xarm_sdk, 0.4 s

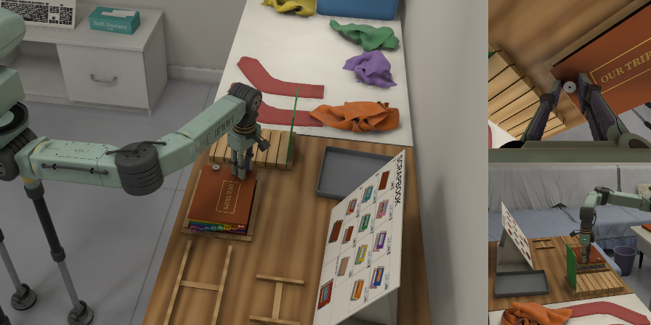R 701 350 75, -1 0 -100, -35 -94 0, 30. Base. Camera 1116 -771 1191, -25 69 -68, 93 36 1
arm.set_servo_cartesian([701.3, 349.6, 75.1, 179.8, 0.2, -20.4])
arm.set_gripper_position(209)
base.move(0.0, 0.0, 0.0)

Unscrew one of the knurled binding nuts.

arm.set_servo_cartesian([701.2, 349.4, 75.2, 179.8, 0.2, -72.7])
base.move(0.1, 0.2, 0.0)
